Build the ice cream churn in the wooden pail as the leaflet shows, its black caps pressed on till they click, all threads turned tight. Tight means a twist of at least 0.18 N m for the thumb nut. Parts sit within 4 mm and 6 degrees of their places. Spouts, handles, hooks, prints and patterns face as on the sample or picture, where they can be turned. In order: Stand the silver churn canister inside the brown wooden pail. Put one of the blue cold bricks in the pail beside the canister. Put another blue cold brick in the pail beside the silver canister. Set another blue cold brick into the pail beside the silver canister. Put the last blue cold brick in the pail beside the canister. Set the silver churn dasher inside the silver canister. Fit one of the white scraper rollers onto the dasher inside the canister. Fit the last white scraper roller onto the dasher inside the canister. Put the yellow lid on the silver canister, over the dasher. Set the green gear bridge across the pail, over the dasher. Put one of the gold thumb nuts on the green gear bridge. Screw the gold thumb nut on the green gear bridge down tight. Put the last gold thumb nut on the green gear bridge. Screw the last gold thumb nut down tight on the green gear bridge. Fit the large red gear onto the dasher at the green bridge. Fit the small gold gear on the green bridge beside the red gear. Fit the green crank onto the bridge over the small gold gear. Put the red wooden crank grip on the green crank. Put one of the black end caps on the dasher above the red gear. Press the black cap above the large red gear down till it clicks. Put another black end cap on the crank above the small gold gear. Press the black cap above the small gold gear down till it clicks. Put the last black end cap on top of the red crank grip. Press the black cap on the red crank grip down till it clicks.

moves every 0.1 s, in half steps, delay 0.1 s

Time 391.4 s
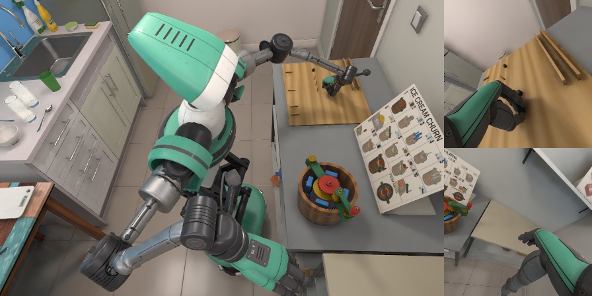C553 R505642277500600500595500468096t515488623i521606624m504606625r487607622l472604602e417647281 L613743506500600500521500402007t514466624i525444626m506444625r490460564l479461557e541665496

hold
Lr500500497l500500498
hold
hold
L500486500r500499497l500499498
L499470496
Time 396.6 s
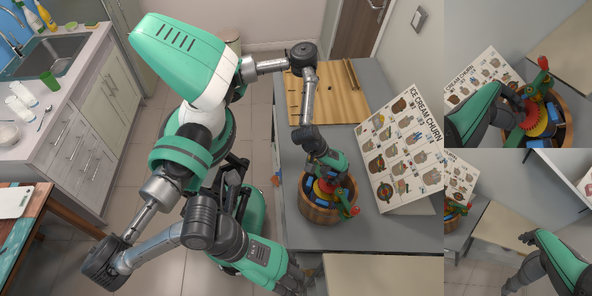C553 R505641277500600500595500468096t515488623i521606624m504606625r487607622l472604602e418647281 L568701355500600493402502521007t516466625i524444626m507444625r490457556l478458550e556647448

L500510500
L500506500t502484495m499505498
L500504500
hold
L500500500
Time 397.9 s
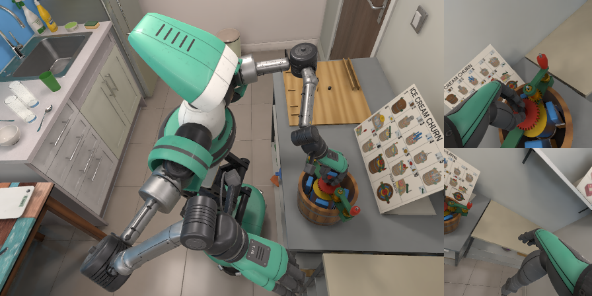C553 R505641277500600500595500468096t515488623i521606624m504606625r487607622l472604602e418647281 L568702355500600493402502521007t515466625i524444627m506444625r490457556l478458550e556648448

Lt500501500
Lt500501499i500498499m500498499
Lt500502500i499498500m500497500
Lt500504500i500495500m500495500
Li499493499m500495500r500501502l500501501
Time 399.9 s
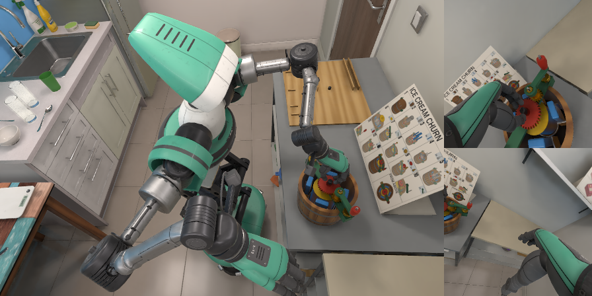C553 R505641277500600500595500468096t515488623i521606624m504606625r487607622l472604602e418647281 L568699355500600499402500521017t515469625i523438626m506437625r490460566l478461559e555646445

Lt500495500i500505500m500504500
Lt500498499i500501500m501500500
Lt501494498i500503499m500502499r500500499
Lt500499500i500501500m500503500r500499500
Lt500496499i500503499m500502499
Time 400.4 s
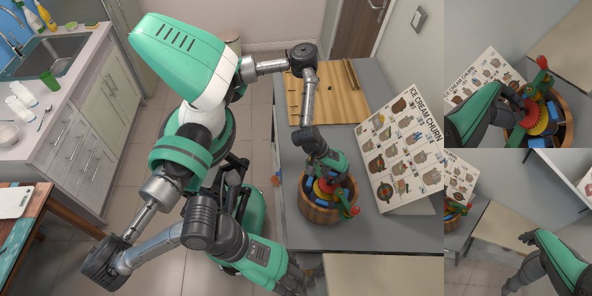C553 R505642277500600500595500468096t515488623i521606624m504606625r487607622l472604602e418647281 L568700355500600499402500521004t515462624i523443625m506441625r490460566l478461559e555646445

Lt501492498i499504499m500503499r500500498l501499498
L500502500t500501500i501500500m500501500r500501500l501500500
L500504500t500504501i500498501m500500501r500500501
L500510500500500503500
L500512500t499504501m500500501l500500501
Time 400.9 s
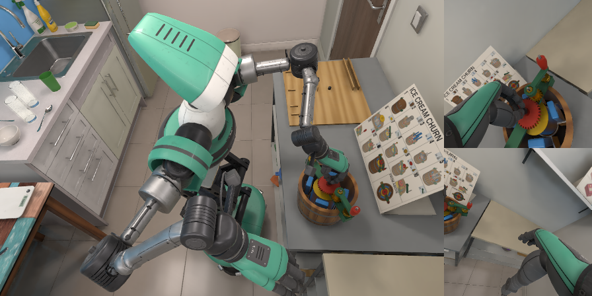C553 R505641277500600500595500468096t515488623i521606624m504606625r487607622l472604602e418647281 L568700355500600499402501521000t515460624i524445625m506445624r490460566l479461559e555646445

L500516500501500504500
L500520500501500504500t499504501m500500501
L500524500503500506500
L500526500503500506500m500501500
L500528500i501501500
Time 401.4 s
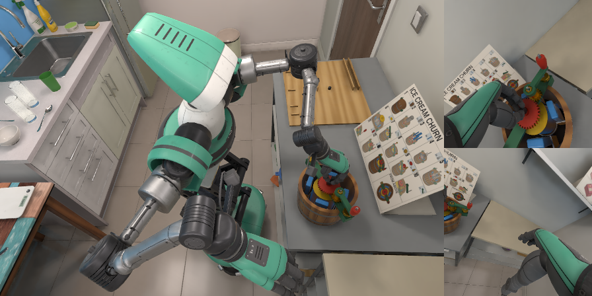C553 R505641277500600500595500468096t515488623i521606624m504606625r487607622l472604602e418647281 L568700355498600499402498521002t515461624i523444626m506444626r490459566l479461560e555647445

Lt500504502
hold
hold
hold
Lt501503501
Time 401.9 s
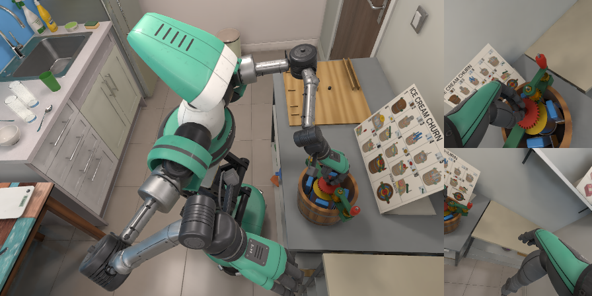C553 R505641277500600500595500468096t515488623i521606624m504606625r487607622l472604602e418647281 L568701355497600499402497521003t514462625i524445625m506444626r490459566l479461560e555647445

Li500499500
Li499500499
L499524501501500504500t502500500
Lt502499500i499500500m501501500
L500524500t502499500
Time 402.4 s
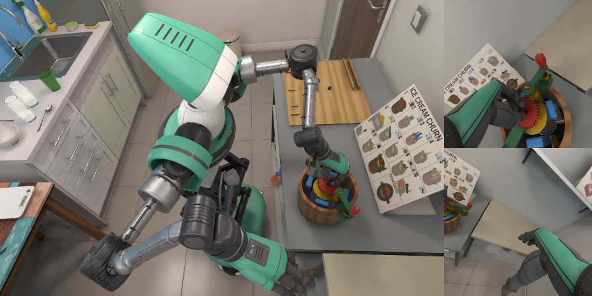C553 R505641277500600500595500468096t515488623i521606624m504606625r487607622l472604602e418647281 L568701355496600499402497521005t514465625i524444625m506444626r490459566l479461560e555647445

L500524500t502498500
hold
Lt502497500m500501499
hold
Lt502496500
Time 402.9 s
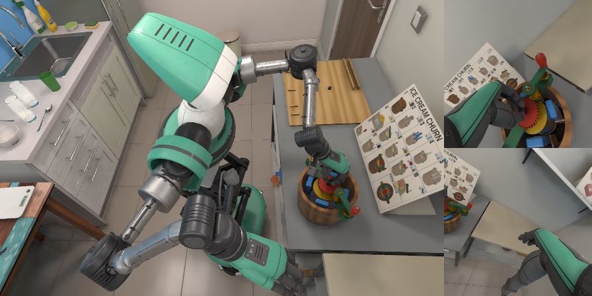C553 R505641277500600500595500468096t515488623i521606624m504606625r487607622l472604602e418647281 L568701355496600499402496521006t515464625i524443625m507444625r490459566l479461560e555648445

L500526500i499502500
L500530500t502496499m500502500
L500534500t503495499
L500540500m500503500
L500542500t503495499i500503499
Lt503494499
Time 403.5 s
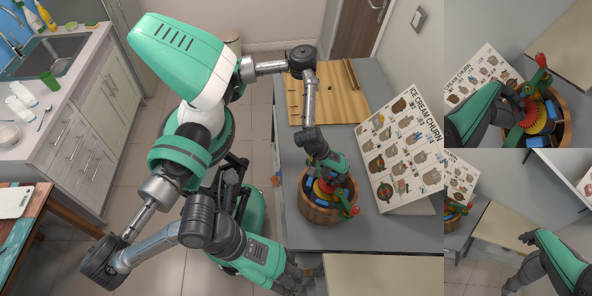C553 R505641277500600500595500468096t515488623i521606624m504606625r487607622l472604602e418647281 L568702355496600499402496521007t515465625i524443626m506443626r490459566l479461560e556648445

Lt502492497i499504498
Lt502490497
Lt501489497m500499502
Lt501488497
Lt500491498i500501500m500499502
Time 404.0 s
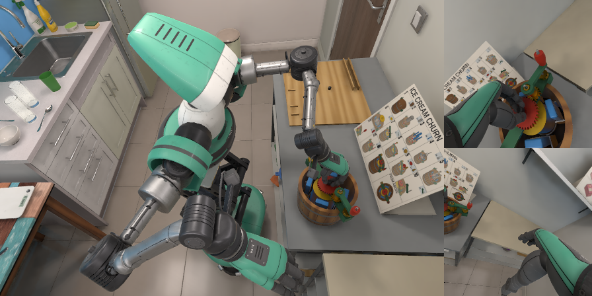C553 R505641277500600500595500468096t515488623i521606624m504606625r487607622l472604602e418647281 L568704355496600499402496521006t515467625i524444625m506446623r490459566l479461560e556649445

L497522500t500489497i500503499m500500501r500500498l500500499
L497512500501500501500t501485496i499504499m500502500r500500497l500500497
L496500501500500497500t501486496l501500497
L496486501500500494500r500500497
L497474500499500493500t500490497i499504498m500502499r500500497l501499497e497478503
L499464499t500493498i499503499m500502499
L499460501t500494498r500500498l500500498
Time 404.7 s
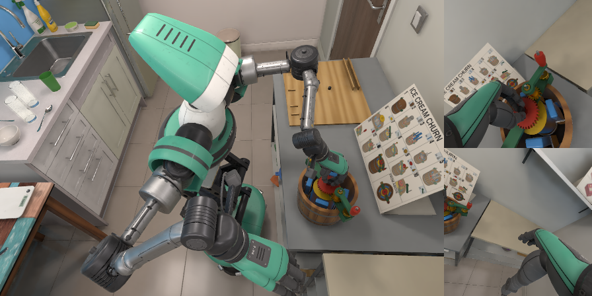C553 R506642277500600500595500468096t515488623i521606624m504606625r487607622l472604602e418647281 L568702355499600499402499521007t515465625i524442626m506444625r490460562l479461556e555647445

L506464523500492500500t500498500i500501500m500501500r499500500l500501501
L516468552500482500500t501500500i500501500m500501500r500500502l500500502
L524494582499472501500t500505500i500497500m500496500l500500502
L529516599499466501500t500509500i500491500m500491500r500500502l500500502e501508571
L534528609501462501500t499512500i500488500m500488500r500500502e497506575
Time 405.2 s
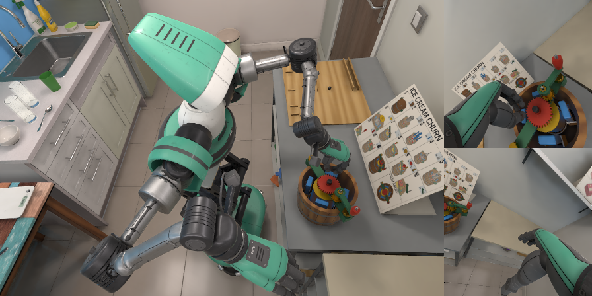C553 R505641277500600500595500468096t515488623i521606624m504606625r487607622l472604602e418647281 L570695364500600498401500510007t516465625i524442626m506443625r490460563l479460556e555644452

L534528611501460501500t500509500i500491500r500500502l500500502
L532528610501462501500r500500502
L531530609501462501500m500498500l500500502
L532530607501462501500
L534530609501462501500e478510568
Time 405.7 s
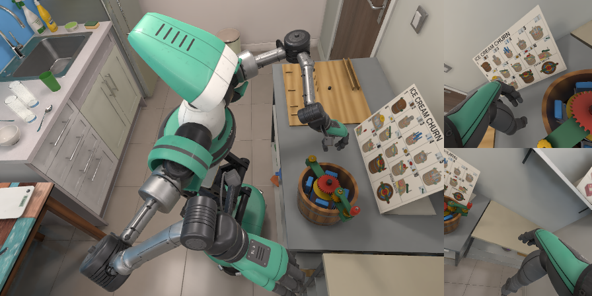C553 R505642277500600500595500468096t515488623i521606624m504606625r487607622l472604602e417647281 L578702391499600498403499477030t515476625i524431626m506431625r490460565l479461559e553648471

L532530610501462501500
L531526609500462500500
L531526609500460500500
L534526609501460501500
L534528609501462501500e468510550
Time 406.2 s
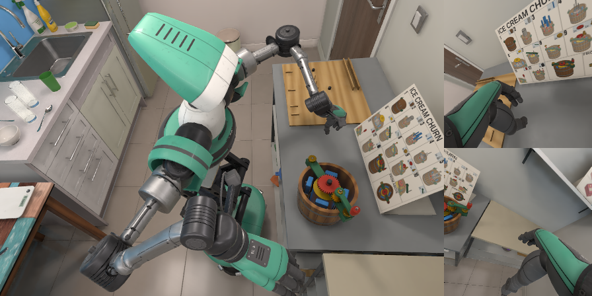C553 R505641277500600500595500468096t515488623i521606624m504606625r487607622l472604602e418647281 L586709418499600497415498447030t515476625i524431626m506431625r490460566l479461559e546652489

L534526609503462500500
L531524609501462499500
L532524610501462499500
L532526610500462500500
L532526610501460501500
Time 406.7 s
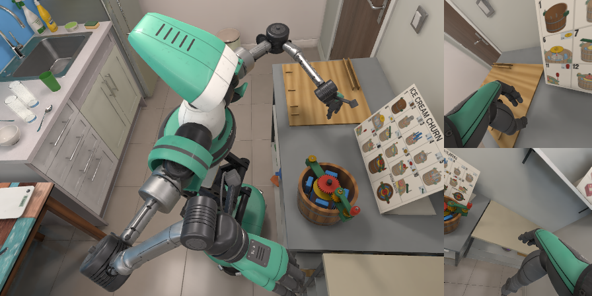C553 R505641277500600500595500468096t515488623i521606624m504606625r487607622l472604602e418647281 L594716446499600498438498422030t515476625i524431626m506431625r490460566l479461559e537655501

L531524609503460500500
L531522609501462499500e482502519
Re501504499 L531522609501462499500
L532522610501462499500
L532522607503462500500
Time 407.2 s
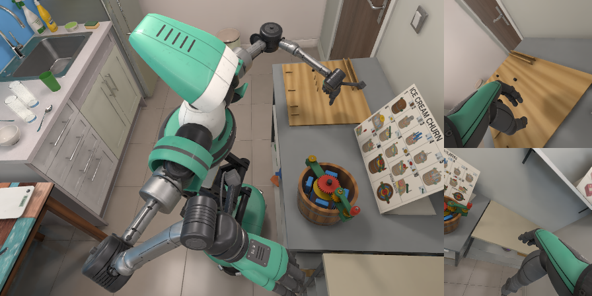C553 R505642277500600500595500468096t515488623i521606624m504606625r487607622l472604602e418648281 L601722474500600498467498405030t515476625i524431626m506431625r490460566l479461560e532657507

L531526609501462501500
L532524607501460499500
L531526609501462499500
L529528601501464499500
L527530590501468499500
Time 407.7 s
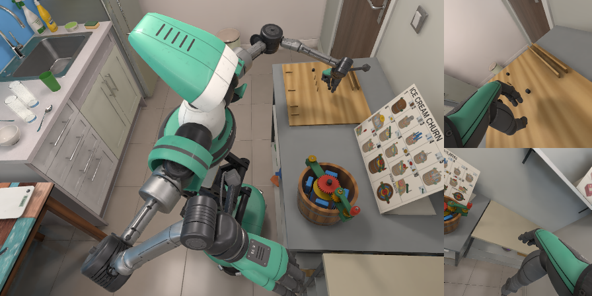C553 R505641277500600500595500468096t515488623i521606624m504606625r487607622l472604602e418647281 L609728501500600499501499400030t515476625i524431626m506431625r490460566l479461560e532659506

L521532568501474499500
L515530545501484499500
L509524523501492499500
L504514510
L501506501
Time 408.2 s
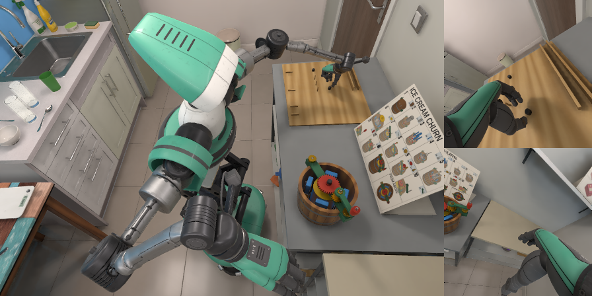C553 R506641277500600500595500468096t515488623i521606624m504606625r487607622l472604602e418647281 L614735518500600500520500402030t515476625i524431626m506431625r490460566l479461560e537662501

L500500500500500500500
hold
hold
L499500499
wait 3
L500504500
L500508500
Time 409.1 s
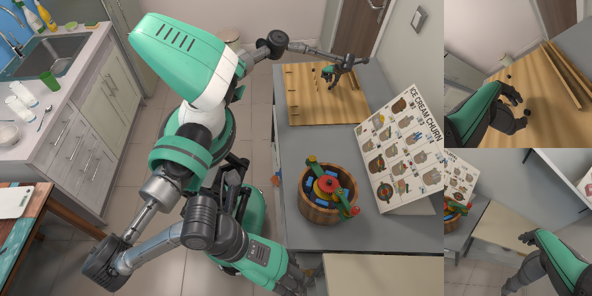C553 R505641277500600500595500468096t515488623i521606624m504606625r487607622l472604602e418647281 L614736518501600500520500402030t515476625i524431626m506431625r490460566l479461560e537663501

L500516500
L500520500
L500522500
L501520499
L501518499
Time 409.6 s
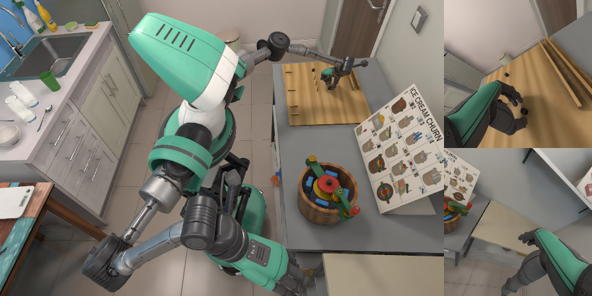C553 R505641277500600500595500468096t515488623i521606624m504606625r487607622l472604602e418647281 L614741518501600500520500402030t515476625i524431626m506431625r490460566l479461560e538664500

L500514500
hold
L500502500
hold
Lt500496500i500504500m500503500
Lt500493500i500506500m500505500
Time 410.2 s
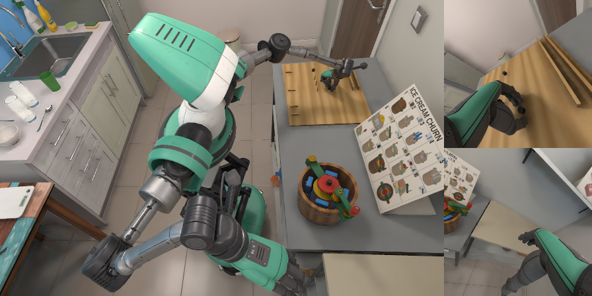C553 R505641277500600500595500468096t515488623i521606624m504606625r487607622l472604602e418647281 L614743518501600500520500402030t515476625i524431626m506431625r490460566l479461560e539665499

Li500506500
Lt500494500i500506500m500505500
Lt500495500i500506500m500505500
Lt500495500i500506500m500505500
Lt500495500i500507500m500505500
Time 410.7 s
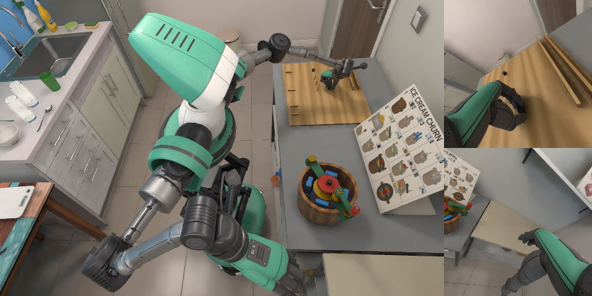C553 R505641277500600500595500468096t515488623i521606624m504606625r487607622l472604602e418647281 L614743518501600500520500402012t515467625i524440626m506439625r490460566l479461560e539665499

Lt500499499i500502499m500505500
Lm500503500
Lt500491497i499505498m500502498
Lt501485496i499507498m500503498r500500497l500500497
Ll501500497
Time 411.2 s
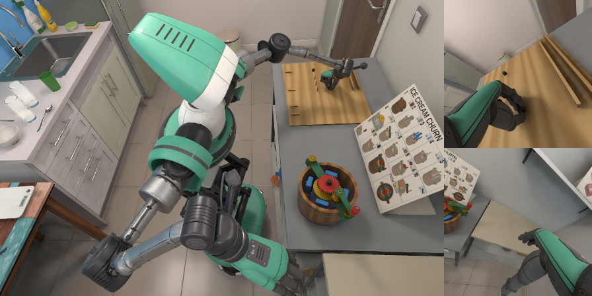C553 R505642277500600500595500468096t515488623i521606624m504606625r487607622l472604602e418647281 L614743518501600500520500402009t515466624i524443626m506442625r490460566l479461559e539665499

Lt502488497r500500497
Li498508498m499505498r500500497l501499498
Ll501499498
Lr500500497l500500498
Lr500500497l500500498
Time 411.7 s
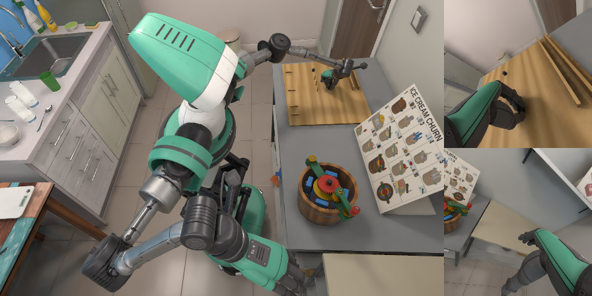C553 R505641277500600500595500468096t515488623i521606624m504606625r487607622l472604602e418647281 L614743518501600500520500402007t515465625i525443626m506442625r490460561l479460555e539665499

hold
Lr500499497l500499498
hold
L499494499t502488496i498508497l500499498
L499480499t502487496m500505497r499499499
L496460487500504500500l500499499e493474513
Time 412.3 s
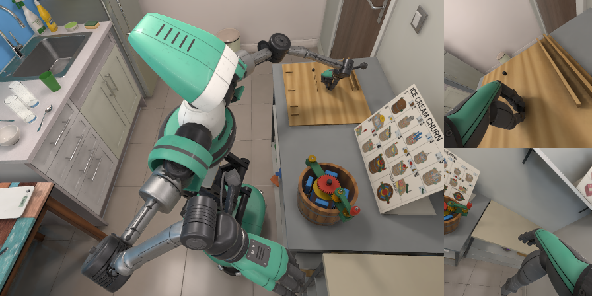C553 R505642277500600500595500468096t515488623i521606624m504606625r487607622l472604602e418647281 L614743518501600500520500402007t515465625i524443626m506442625r491459557l479459552e539665499

L491438469500512500500r499498499e482468524
L485432441500520500500
L479436418500528500500t502486496i498509497m500505498
L475450403501532501500t503485495m500506498
L472460394501534501500
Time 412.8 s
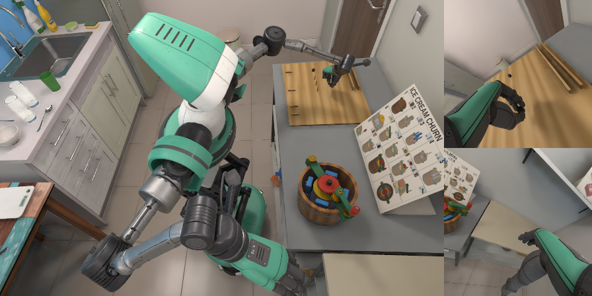C553 R505641277500600500595500468096t515488623i521606624m504606625r487607622l472604602e418647281 L611728504501600500505500400007t515465625i525443626m506442625r490457556l478458551e533659505

L472468391499536501500i497510496
L472470389499536501500t502485495m500506497
L473472390499536501500e506488494
L472472389499536501500e513486487
Re500500500 L472472389499536501500e518486484
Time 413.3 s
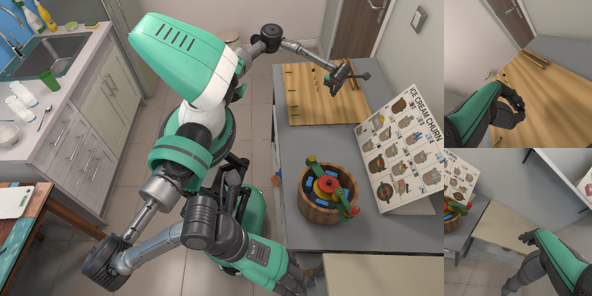C553 R505642277500600500595500468096t515488623i521606624m504606625r487607622l472604602e418647281 L605721480501600500477500403007t515464625i524443626m506442625r490457556l478458551e533657506

L472472389500536500500e522490477
Re504506499 L473472390500536500500e525490471
L473470390499536501500
L470474390499538501500
L472470389499538501500
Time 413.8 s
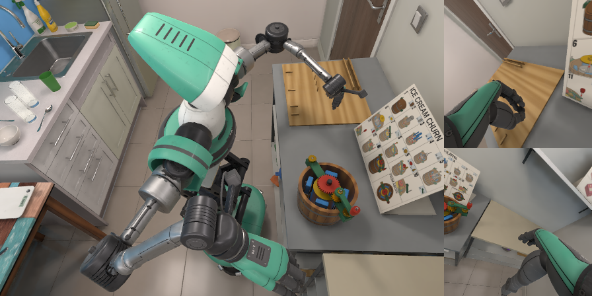C553 R506642277500600500595500468096t515488623i521606624m504606625r487607622l472604602e418647281 L598714452500600500448500414007t515464625i524443626m506442625r490457556l478458551e538654500

L473472390500536500500e532484456
L472472391500536500500e532478450
L472472389499536501500
L472472389499536501500
L472472389499536501500
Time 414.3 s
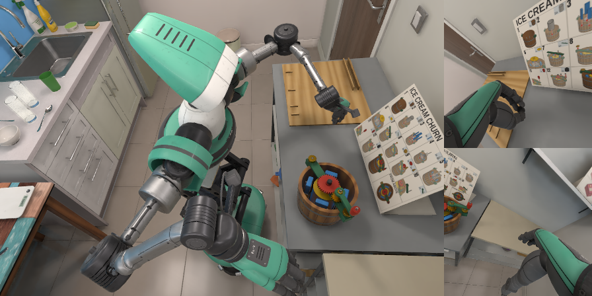C553 R505642277500600500595500468096t515488623i521606624m504606625r487607622l472604602e418647281 L591707424500600500424500435007t515464625i524443626m506442625r490457556l478458551e546650488

L472470391499536499500e525480435
L473470390499536499500
L473470390500536500500
L470472390499536501500
L470472390499536501500e512484428
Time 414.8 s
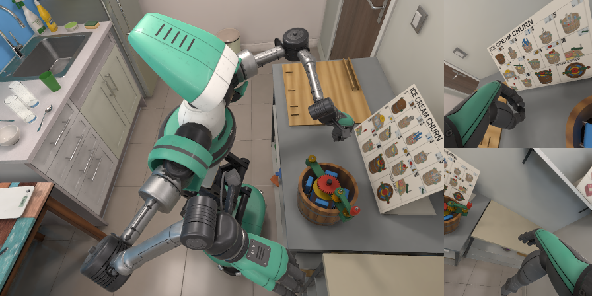C553 R505641277500600500595500468096t515488623i521606624m504606625r487607622l472604602e418647281 L585700396500600500408500462007t515464625i524443626m506442625r490457556l478458551e553647471

Re500500500 L472472391497536500500e508482426
L473470390499536499500e503484425
L472470389499538499500e499484424
L470474390500538500500e496490424
L472478394499536501500e492490425
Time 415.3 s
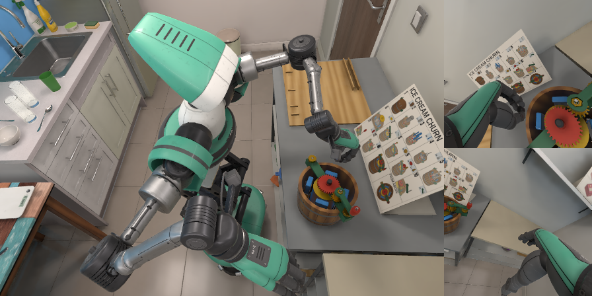C553 R505641277500600500595500468096t515488623i521606624m504606625r487607622l472604602e418647281 L578692368500600500400500493007t515464625i524443626m506442625r490457556l478458551e555643451

L475480400497532500500
L479490415497528500500
L484504437499522499500
L491512463499512499500
L496512484
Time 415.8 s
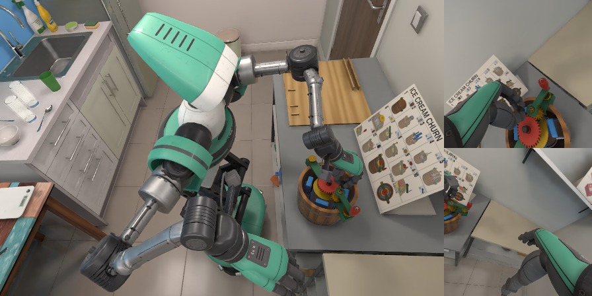C553 R505642277500600500595500468096t515488623i521606624m504606625r487607622l472604602e418647281 L572689345499600500402500519007t515464625i524443626m506442625r490457556l478458551e553642435

L500508497
hold
L501500501500502500500
hold
hold
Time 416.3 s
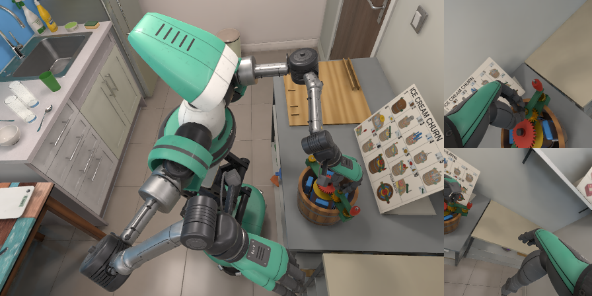C553 R505641277500600500595500468096t515488623i521606624m504606625r487607622l472604602e417647281 L572691343500600499402500521007t515464625i524443626m506442625r490457556l478458551e553643434

hold
L499500501497500500500
L499502501494500500500
L500506503494500500500
L501510501
L500512500497500500500
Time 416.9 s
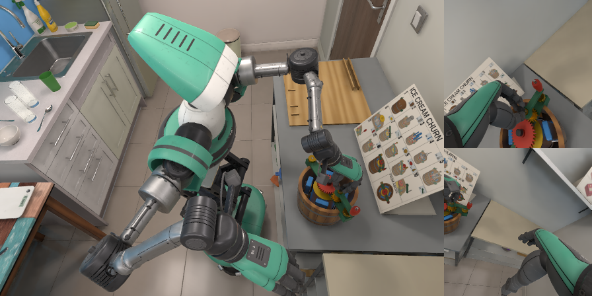C553 R505642277500600500595500468096t515488623i521606624m504606625r487607622l472604602e417647281 L572691343500600496402501522007t515464625i524443626m506442625r490457556l478458551e553644435

L500512500
L500512500
L500508500
L500504500
hold
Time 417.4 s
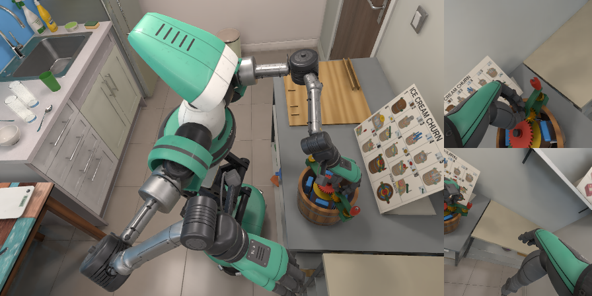C553 R505642277500600500595500468096t515488623i521606624m504606625r487607622l472604602e417647281 L572694343500600495402501522007t515464625i524443626m506442625r490457556l478458551e554645436

hold
Lt501490497i498507498m500504499
Lt500498500i500502500m500501500
Lt500501500i500499500m500499500
Lt500501500i500499500m500499500
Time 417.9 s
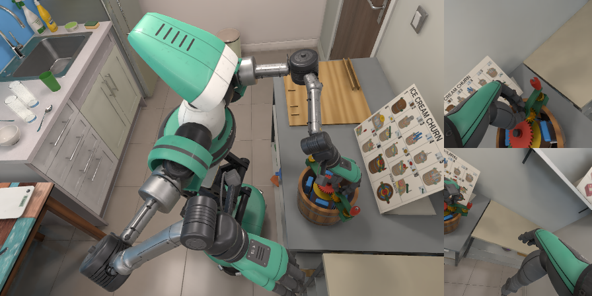C553 R505642277500600500595500468096t515488623i521606624m504606625r487607622l472604602e417647281 L572694343500600495402501522008t515466625i524443627m506442625r490457556l478458551e554645436

Lt500501499i500498499m500498499
Lt500502500i500497500m500497500
Lt500504500i500495500m500495500
hold
Lt500502499i499497499m500499500r500502504l501502502
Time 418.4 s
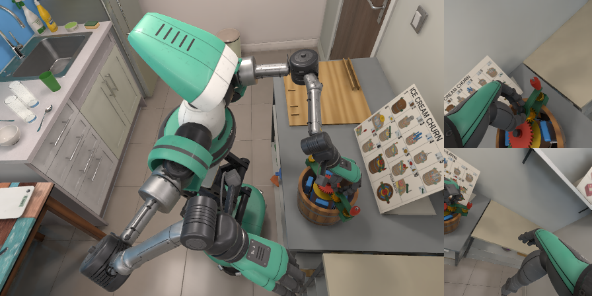C553 R505642277500600500595500468096t515488623i521606624m504606625r487607622l472604602e417647281 L572695343500600495402501522016t515469625i524438626m506437625r490457556l478458551e554645436

Lt500500499r500501504l500501503
Lt500499500i500500499r500502507l501502506
hold
L499498501501500499500i500501500r500500504l500501502
L499492501506500500500r500500502l500500502
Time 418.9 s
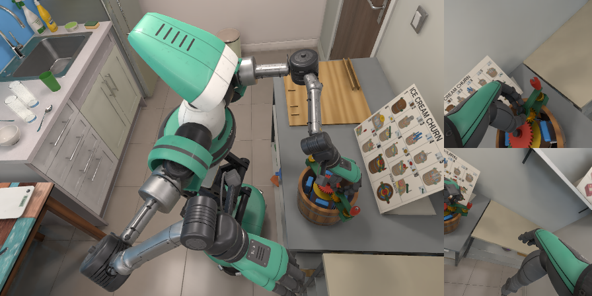C553 R505642277500600500595500468096t515488623i521606624m504606625r487607622l472604602e417647281 L572695343500600495402501522018t515470625i524437625m506437625r490460563l479461557e554645436

L500486500507500501500r500500502
L500482500
L499486499r500500502l501500501
hold
Ll500500501
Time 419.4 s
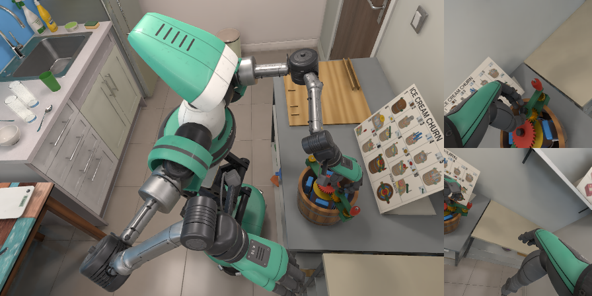C553 R505642277500600500595500468096t515488623i521606624m504606625r487607622l472604602e417647281 L572692343499600499402500522017t515469625i524437625m506437625r490459566l479461559e553644434

Lt500498500l500500501
Lt500494500i500504500m500504500
hold
Lt500495500i500504500m500504500
Lt500497500i500504500m500504500
Lt500496499i500501500m500501500r500500499
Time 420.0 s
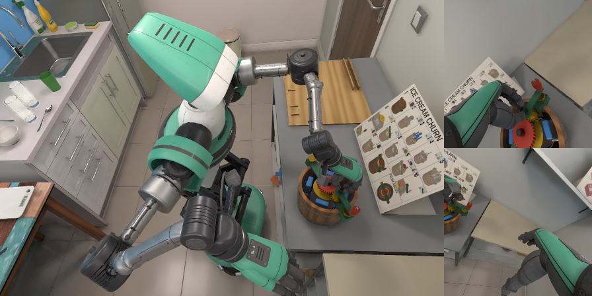C553 R505642277500600500595500468096t515488623i521606624m504606625r487607622l472604602e417647281 L572692343499600499402500522008t515464625i524441625m506441625r490459566l479461560e553644434

Lt500499500
Lt500498499i500501500m501500500
Lt501494498i500503499m500503499r500500499l500500499
Lt501489496i499506498m500505498r500500497l501500497
Lt500502500i500501500m500501500r500500501l501500500
L500502500t500502500r500500501
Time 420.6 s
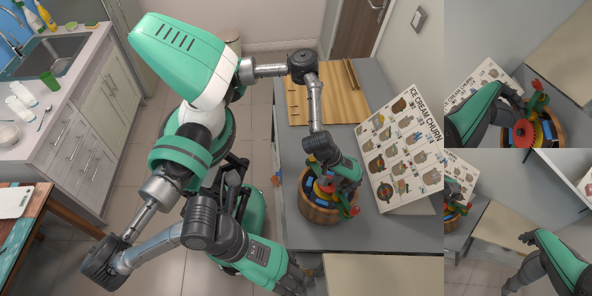C553 R505642277500600500595500468096t515488623i521606624m504606625r487607622l472604602e417647281 L572692343499600499402500522000t516456623i523445624m506445624r490459565l479461559e553644434

L500504500t500498500i500501500m500501500r500500499l500500499
L500508500t501494498i499503499m500502499r500500497
L500512500501500501500t500497499i499502499m500501499
L500518500501500504500m500501500r500500497l500500498
L500522500503500506500r500500497l501499498
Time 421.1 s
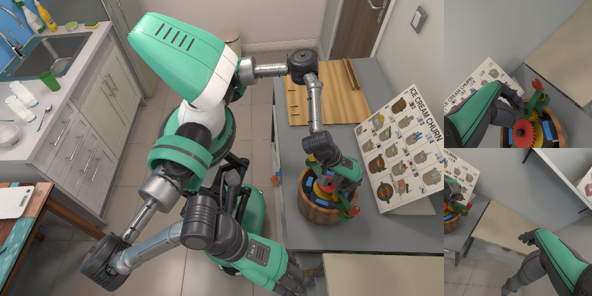C553 R505641277500600500595500468096t515488623i521606624m504606625r487607622l472604602e417647281 L572692343500600499402500522000t515457622i523446625m506445624r490460563l479461557e553644434

L500526500503500506500i500501500e500502497
L500532500503500506500r500499499l500499499e501508499
L500536500503500506500e501510499
L501540499e503518500
L500542497
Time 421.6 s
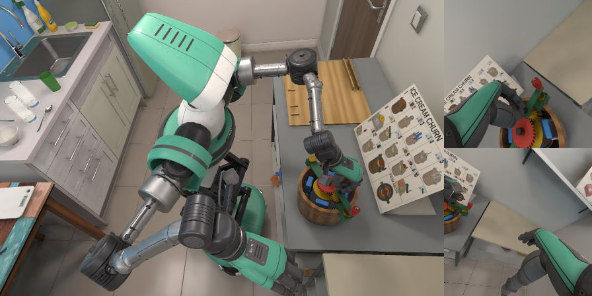C553 R505641277500600500595500468096t515488623i521606624m504606625r487607622l472604602e418647281 L572693343497600499402497521000t516458623i523446625m506447623r490459560l478460555e553644434

L500546497501500504500
L500548497
hold
L500548497504502504500
hold
hold
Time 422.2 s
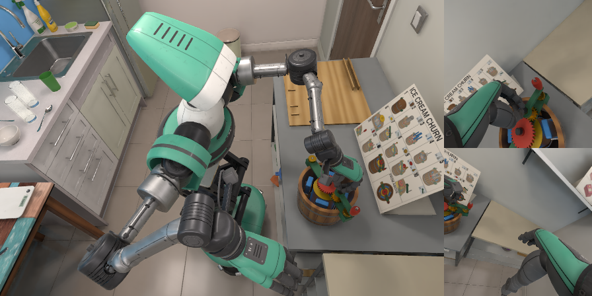C553 R504641277500600499595500468096t515488623i521606624m504606625r487607622l472604602e417647281 L572693343496600498402497521000t516458622i523446625m506447622r490459560l478459555e553645434

L500546497
L500544497
L500542497
L500540497504500504500
L501540496504500507500
L501540496504500510500
hold
L500538497504502507500
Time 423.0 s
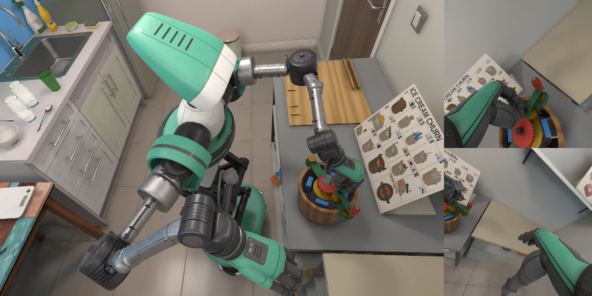C553 R505641277500600499595500468096t515488623i521606624m504606625r487607622l472604602e418647281 L573693343493600499402493521000t516459623i523446624m506447622r490459560l478459555e553645434

L500540497504502507500
hold
hold
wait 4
L497538497506500500500
L497538497508500497500
